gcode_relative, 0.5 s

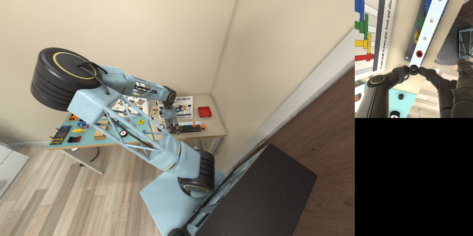R 473 -150 900, 0 1 -100, -95 31 0, 19, tips 0 -22 175, 30 110 168, 0 20 177, -30 110 169. Base. Camera 0 156 1627, 50 -41 -77, -63 -78 0

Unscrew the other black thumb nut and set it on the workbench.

G91 G1 X0.6 Y-1.6 Z0.2 A-0.2 B-0.3 C50.1 S3.8
M100 (index) 0.0 -9.7 5.5
M100 (ring) 0.0 -5.6 3.2
